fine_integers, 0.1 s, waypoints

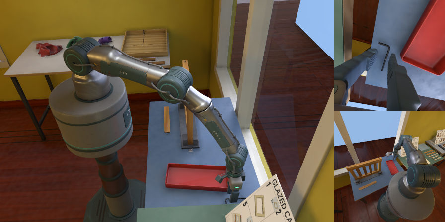R 626 -301 43, 0 -1 -100, 0 100 -1, 30. Camera 382 -1001 1119, -2 77 -64, 100 -2 -6
62629,-30071,4322,73,31372,-87,2981

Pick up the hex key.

62581,-31237,1379,137,31427,-4,2981
